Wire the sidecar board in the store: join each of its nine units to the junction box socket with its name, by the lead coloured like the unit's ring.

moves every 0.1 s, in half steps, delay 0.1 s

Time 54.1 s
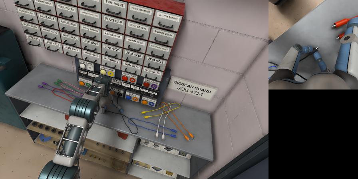C545 R482731427500600501505499600010t500486658i624500638m500515658r376500638e469646358

Rt500506496i498500502m500490494r504500503
Rt500510494i494500505m500483490r507500506
Rt500510494i493500506m500483490
Ri493500506m500483490r507500505
Rt500510495i493500505r507500505
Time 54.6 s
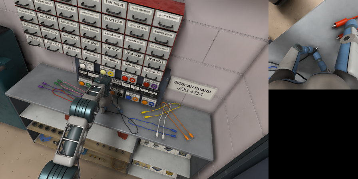C545 R482731427500600501505499600007t500487656i619500643m500513656r382500643e469646358

Ri493500505r507500505
Ri493500505r507500505
Ri493500505r507500505
Ri493500505r507500504
R500500500500500500500i493500504r507500504
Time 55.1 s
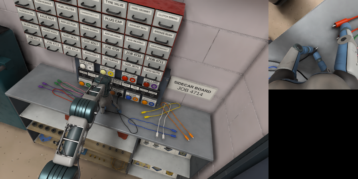C545 R482731427500600501505499600007t500487656i610500650m500513656r392500650e469646358

Ri496500502r507500504
Rr507500504
Ri496500502r506500503
Ri495500503m500484491
Rt500507496i501500500m500488493r496500498
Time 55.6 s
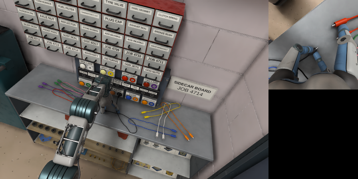C545 R482731427500600501505499600007t500487656i605500652m500513656r401500655e469646358

Rt500501499i512500492m500497498r485500491
Rt500496501i518500487m500504501r481500488
Rt500495501i516500488m500505501r483500488
Rt500495501i511500491m500505501r486500489
Rt500496501i506500495
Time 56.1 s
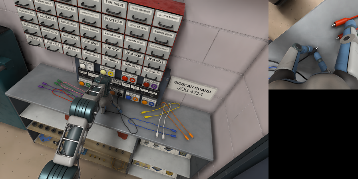C545 R482731427500600501505499600013t500484657i620500642m500516657r383500644e469646358

Rm500503501
hold
R504502499t500498502
R508500498498500500500
R510504498
R506510501t500498501m500499500
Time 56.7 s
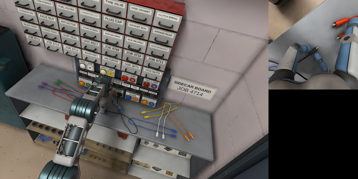C545 R483731427500600500505500600018t500482658i624500638m500519658r377500639e469646358

R504512501
hold
Rm500499500
hold
Rt500504500m500495500
Rt500505500
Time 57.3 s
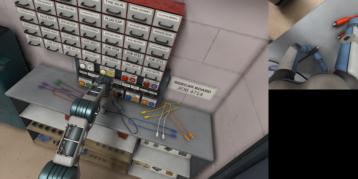C545 R483731427500600500505500600017t500482658i624500638m500518658r377500638e470647359

Rt500506500m500495500
Rt500503500
Rt500504498m500493497r501500501
Rt500508495i496500503m500487492r504500504
Rt500511493i493500506m500482489r507500506
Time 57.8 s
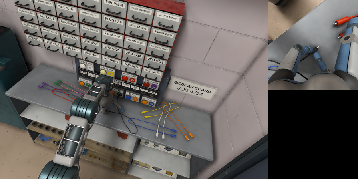C545 R483731427500600500505500600009t500486658i624500638m500514658r377500639e470647359

hold
Ri493500505r507500505
Ri493500505r507500505
Ri493500505r507500505
Ri493500505r507500505
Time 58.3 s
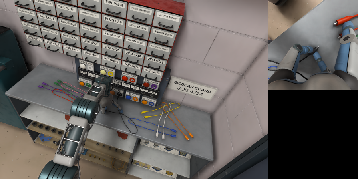C545 R483731427500600500505500600007t500487656i614500646m500513656r387500647e470647359

R500506498i493500505r507500505
R500496498i493500504r507500504
R501484498500504500500i493500504r507500504
R502474493500512500500
R505472486500524500500i494500503r505500503
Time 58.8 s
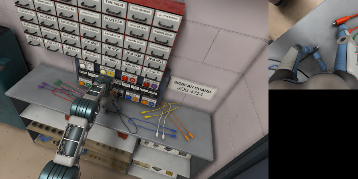C545 R483729426500600500507500600007t500487656i604500653m500513656r397500653e470645358

R507474480500538500500
R511476470500552500500
R514476464500562500500i497500501r501500500
R516476463500568500500
R518484465500570500500
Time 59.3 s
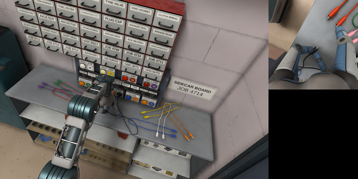C545 R486723419501600501549499587007t500487656i598500655m500513656r401500655e470636353

R522494464499570502500r502500501
R529504466499568502500
R534510469500568500500
R533514473500562500500
R527514475500554500500
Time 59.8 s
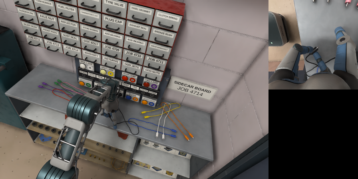C545 R493723410500600500592500540007t500487656i597500656m500513656r403500656e472630347

R522514480500542500500
R517516484500532500500
R509522487500520500500
R503526489
R498524490500502498500
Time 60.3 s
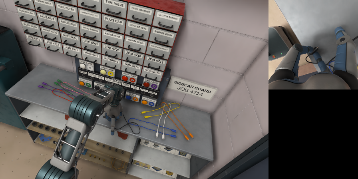C545 R498728405500600500600500510007t500487656i597500656m500513656r403500656e475629346

R498520492
R497512497500500500500
hold
hold
hold
R501500498519500502500t500508496m500487493
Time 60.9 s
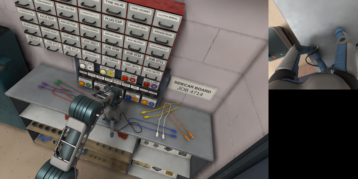C545 R498731405500600500600500510007t500487656i597500656m500513656r403500656e474630346

R502500493536500504500t500506497m500489495
R501500489545500505500t500505498m500491496
R500500492545500505500t500504498i501500500m500492496
R500502492544500504500t500504499i502500499m500493497r498500499
R501504494544500504500i504500498m500494497r496500498
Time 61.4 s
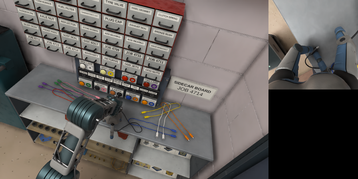C545 R498731404498596529600500509008t500486657i597500656m500513657r403500656e477621336

R501504494545498505500t500503499i506500497m500495498r494500497
R502506493547498505500i507500497r493500496
R501508494547500505500i506500497r493500496
R501508494545500505500i505500497r494500497
R501510496545500505500i504500497m500496498r496500497
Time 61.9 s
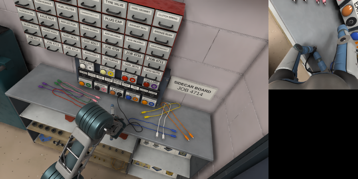C545 R498731404494575565600499510008t500487657i605500652m500513657r396500652e487621329

R501512496545498505500r497500498
R501514496544498504500t500502499i503500498r498500498
R501516496542500504500r498500499
R501514498532500503500i502500499r498500499
R501512498519500502500
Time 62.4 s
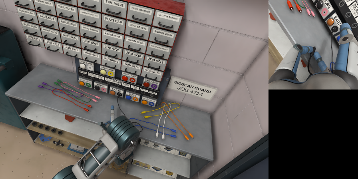C545 R498733403492541591600500509009t500486657i610500649m500514657r390500649e517647332

R500510500515498502500
R500510500513498501500
R502510500513500501500
R505512503512500499500e511548503
R502512501510498500500e496536499
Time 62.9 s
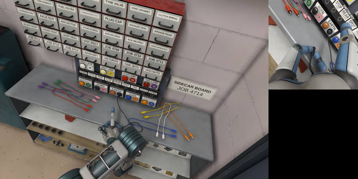C545 R498733403492529595600500509009t500485657i611500648m500514657r389500649e522660333

R498510499508498500500e490524492
Re493516496
hold
hold
hold
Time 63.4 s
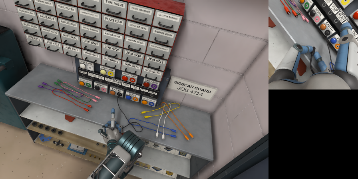C545 R498733403491523597600500509010t500485658i611500648m500514657r389500649e521663331

Rt500512494i501500499m500486493r499500499
Rt500522486i499500500m500471480r501500500
Rt500531477i496500503m500458465r504500502
Rt500531477i494500504m500458463r507500504
Rt500530479i493500504
Rt500529479i493500504r506500504
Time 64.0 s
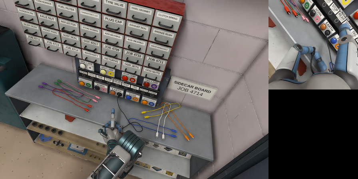C545 R498733403491523597600500509006t500487656i606500651m500513657r394500651e521663331

Ri493500504r506500503
Rt500528482i494500503r505500503
Ri496500501
Ri483500507
Ri480500507
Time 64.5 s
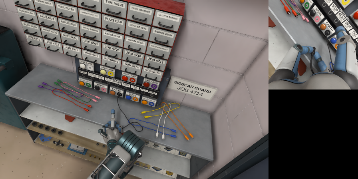C545 R498733403491523597600500509006t500487656i598500655m500513657r400500655e521663331

Ri480500507
Ri479500505
Ri479500504m500458464
Ri479500503
Ri479500501
